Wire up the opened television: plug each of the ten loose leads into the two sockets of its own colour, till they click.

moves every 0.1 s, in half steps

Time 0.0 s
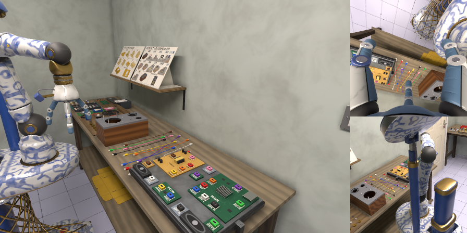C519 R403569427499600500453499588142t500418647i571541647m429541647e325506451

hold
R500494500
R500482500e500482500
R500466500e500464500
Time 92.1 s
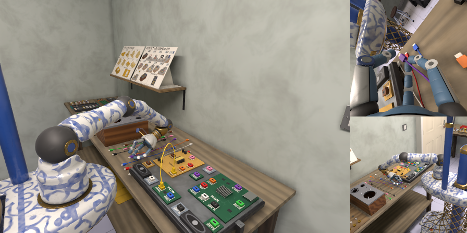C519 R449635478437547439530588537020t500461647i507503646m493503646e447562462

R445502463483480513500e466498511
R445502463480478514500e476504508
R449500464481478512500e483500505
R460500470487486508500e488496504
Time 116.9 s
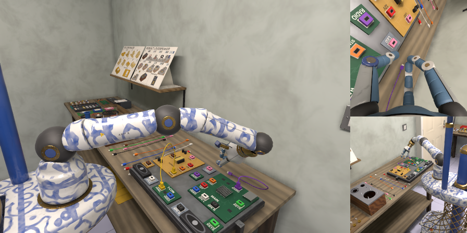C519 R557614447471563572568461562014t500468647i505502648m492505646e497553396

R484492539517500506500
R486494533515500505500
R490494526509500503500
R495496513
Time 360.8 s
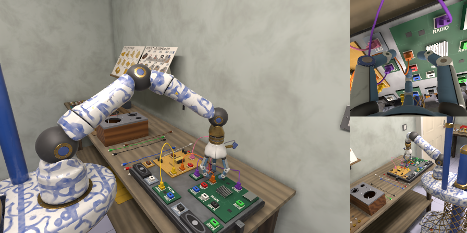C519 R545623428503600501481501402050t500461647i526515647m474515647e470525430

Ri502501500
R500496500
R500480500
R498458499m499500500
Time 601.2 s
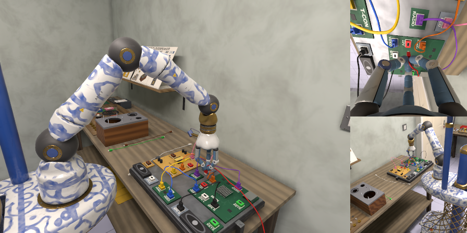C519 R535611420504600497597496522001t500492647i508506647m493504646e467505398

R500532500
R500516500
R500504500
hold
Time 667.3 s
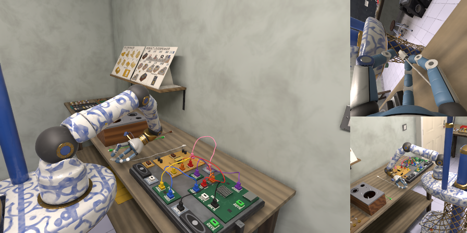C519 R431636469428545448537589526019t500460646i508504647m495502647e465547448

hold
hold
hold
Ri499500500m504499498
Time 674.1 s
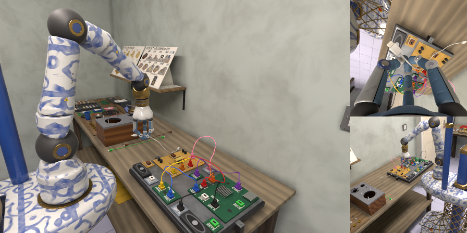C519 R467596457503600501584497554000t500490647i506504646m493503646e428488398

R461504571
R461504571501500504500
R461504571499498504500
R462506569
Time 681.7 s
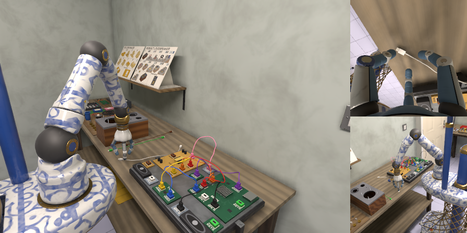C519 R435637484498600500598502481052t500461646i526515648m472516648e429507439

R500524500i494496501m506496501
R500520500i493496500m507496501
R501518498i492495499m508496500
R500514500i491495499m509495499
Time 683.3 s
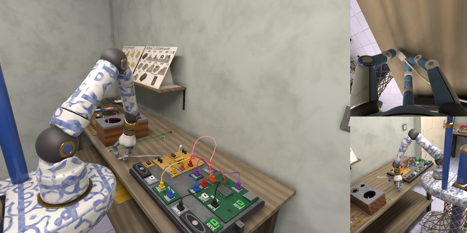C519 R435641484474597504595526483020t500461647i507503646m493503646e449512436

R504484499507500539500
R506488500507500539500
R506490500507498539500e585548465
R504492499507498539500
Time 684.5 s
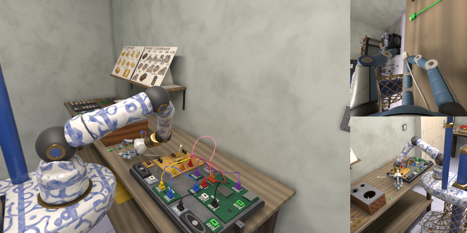C519 R436636484414550513549587493020t500461647i507503646m493503646e487544421

hold
hold
hold
hold
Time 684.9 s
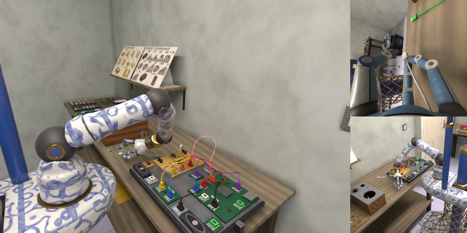C519 R436636484413548513548588493020t500461647i507503646m493503646e487545421

Rt500512499
Rt500507503
Rt500507503
Rt500507503
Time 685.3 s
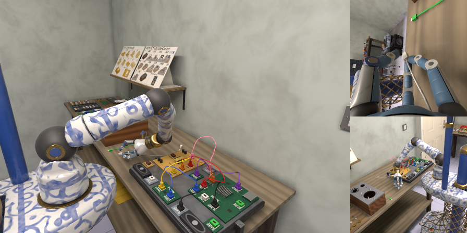C519 R436636484413548513548588493015t500468649i507503646m493503646e487545421

Rt500512500
Rt500514499
Rt500515497
Rt500513497
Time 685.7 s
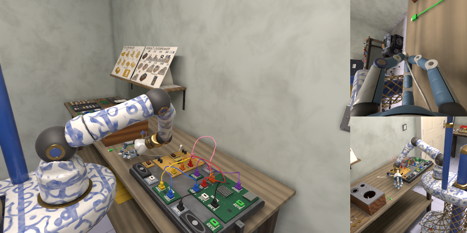C519 R436636484413548513548588493005t500483649i507503646m493503646e487545421

Rt500510497
Rt500513495
Rt500515494m504497498
Rt500514493m506495497
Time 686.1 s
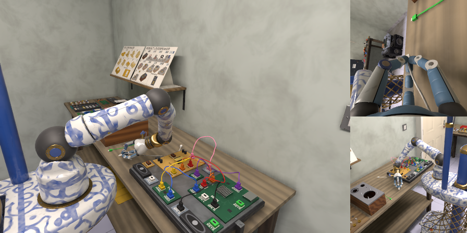C519 R436636484413548513548588493001t500492647i506505646m493506646e487545421

Ri498497499m507491496
Rt500511493i497495498m507488495
Rt500510493i496493498m507486494
Rt500509492i495493496m507484492
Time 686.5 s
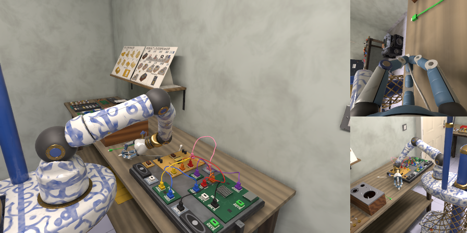C519 R436636484413548513548588493000t500492647i507503646m494505647e487545421

hold
hold
Rt500503500i498504499m502500498
R498490499t500506501i496506500m503500498
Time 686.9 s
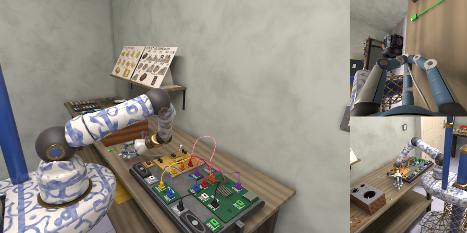C519 R436636484413548513548588493000t500490646i507501645m493503646e487545421

R494474500t500508500i495507499m504500497
R492456497503496497500t500507500i497502500m506497496
R493444495508494490500t500505498i498498498m508492494
R496434488515488482500t500502498i497494498m509487493
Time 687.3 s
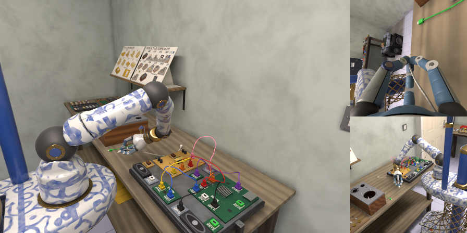C519 R434627484415551513551586496001t500495648i506507647m493508647e485536419

R503426475524480470500
R514430461529472462500
R524442447531466456500
R534456440530462453500
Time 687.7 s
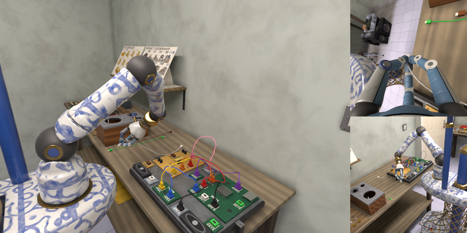C519 R438613476430570511570567525000t500492648i507503646m493505647e474514409

R540468436527458455500e442428443
R545476435523456455500
R547480434518454456500
R547484434516450455500
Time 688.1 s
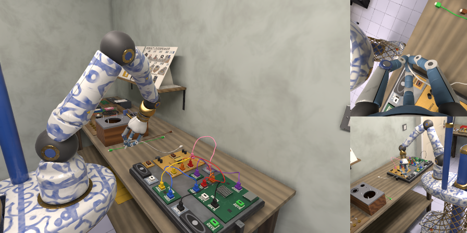C519 R447608463451587508575537555000t500492648i507503646m493505647e460499397

R549486435512448455500
R551484436507448458500
R552486438502448458500
R557488438499452461500
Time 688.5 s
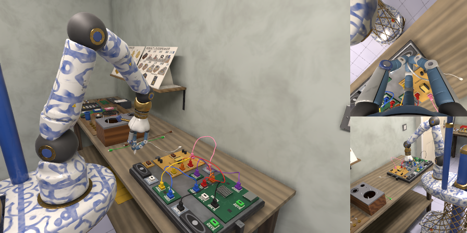C519 R460605447483599503552506585000t500492648i507503646m493505647e442490390

R562488435498460470500
R561494437497474478500
R555504441498488489500
R547516453
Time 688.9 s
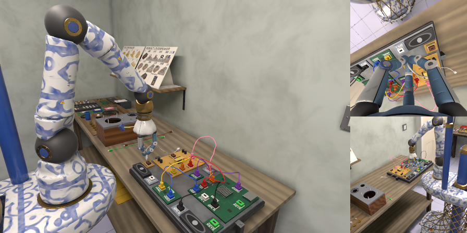C519 R473604434500600501533500594000t500492648i507503646m493505647e433488388

R532534469
R516540485
R506536494e543514494
R501524498
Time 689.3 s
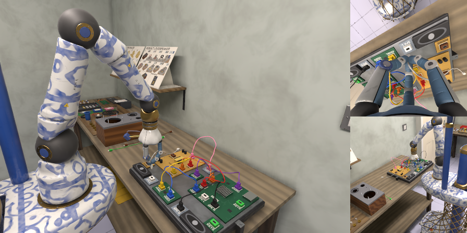C519 R478611430499600500533500594000t500492648i507503646m493505647e442490386

R500510500
hold
hold
hold
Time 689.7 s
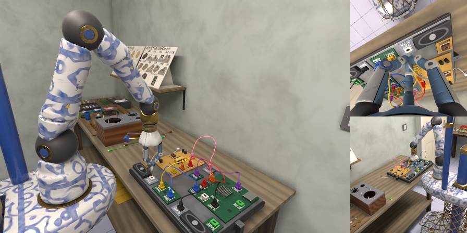C519 R478613429500600500533500594000t500492648i507503646m493505647e444491386

R498508499500496500500t500500497i498499498m503496497
R496516499500494500500t500500496i497499497m504495496
R496522499500490500500t500501495i496499496m506494495
R496524499500488500500t500504496i495500497m508494495
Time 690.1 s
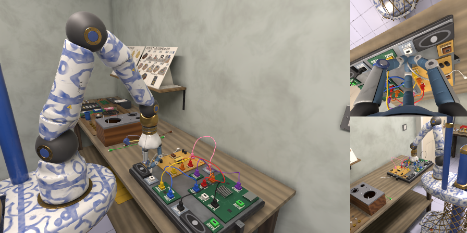C519 R478616429500600500530500595001t500489646i506503645m493503646e446492386

R498522499500492500500t500507497i494500498m509494495
R500518500500496500500t500510499i493500499m510495496
R502512501500498500500
R504508499
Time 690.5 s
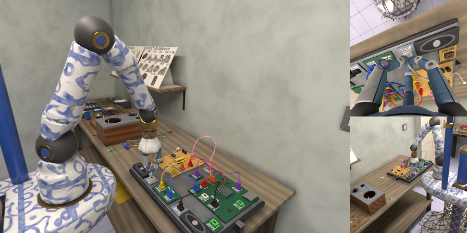C519 R477621429499600500524500597000t500491647i505505646m493505647e450493387

hold
R500502500t500501499i501495498m503497497
Rt500501498i501493497m503495495
Ri501492496
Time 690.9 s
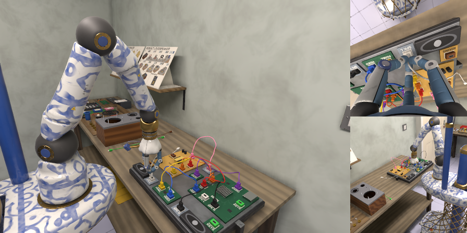C519 R478621429500600500524500597001t500491647i506504646m493505647e451494387

Rt500502498i499497499m504494495
Rt500504498i497501500m507493494
Rt500506498i495503500m508492494
hold
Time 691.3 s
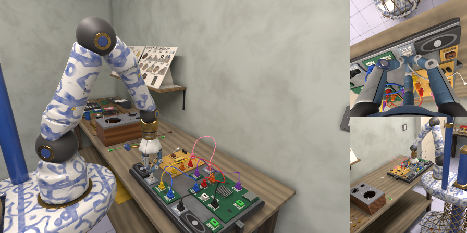C519 R478621429500600500524500597001t500491646i507503646m493504645e451494387

hold
Rt500502501i498499499m504497500
Ri498497498m505495499
R502500501t500503500m507493498
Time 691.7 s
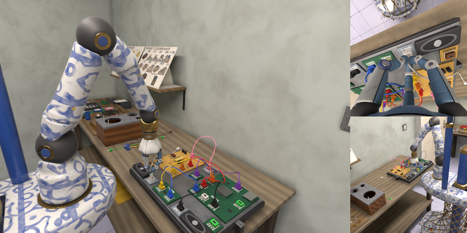C519 R478621429500600500524500597001t500491648i506504646m493505647e451494387

R503502503i499498499m509492496
R503504503t500503498i499499499m510491493
R504504501m510492492
R502502501t500504496m508494494
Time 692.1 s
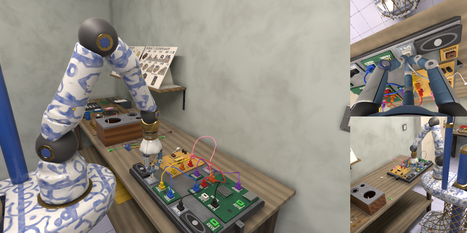C519 R478622430500600500524500597001t500490648i507503646m493503647e452494388

R502504501t500506494i499500500m506495494
Rt500508493m506496494
R500504500t500511493m506497494
R500504500t500513494m508497494
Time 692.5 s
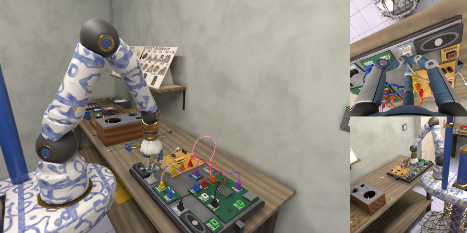C519 R479623430500600500524500597001t500490645i507503646m493504645e453495388

R501504498503500499500t500515495i497500499m509496494
R501504496503502499500
R501504496502502501500t500499502i498497499m502496501
R503504499502502501500t500496502i497494497m503491500
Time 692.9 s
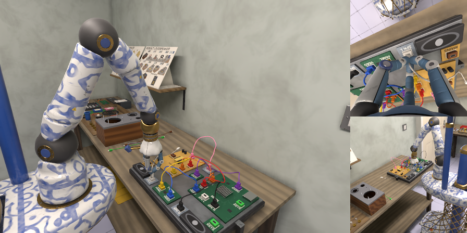C519 R479623429500600501525499597001t500494646i507506646m493508646e453495387

Rt500494502i496491496m504489499
Rt500495502i495492496m503495499
Rt500498500i493493495m504496497
Rt500502499i492496496m505498496
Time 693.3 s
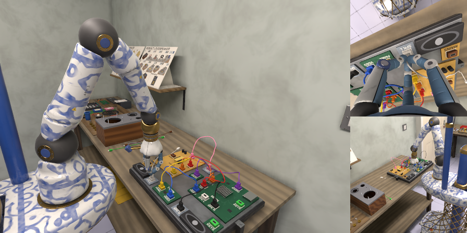C519 R479623429500600502526498597001t500488648i507500645m493502647e453495387

hold
R501504503
R501506503t500507498i497505500m503502498
R502510501t500510497i496508500m505502498
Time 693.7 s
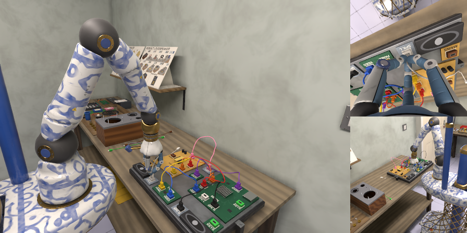C519 R479623430500600502526498597001t500489647i507501645m493503646e453495387

R500512500t500512496i495509500m506502497
R501514498t500511496i494507499m508498496
R501516498t500506497i494501498m509491495
R501518498t500500499i495493497m509484494
